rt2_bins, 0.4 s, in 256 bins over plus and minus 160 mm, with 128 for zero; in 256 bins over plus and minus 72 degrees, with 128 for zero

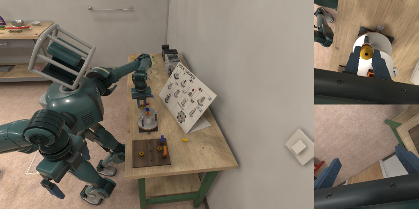R 317 -361 333, 0 0 -100, 0 100 0, 110. L 313 193 138, 0 1 -100, 88 48 0, 25. Base. Camera 606 -522 820, -20 73 -66, 96 29 3

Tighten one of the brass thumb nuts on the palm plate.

0 128 128 128 128 128 128 0 128 128 128 128 128 207 162 128 128 128
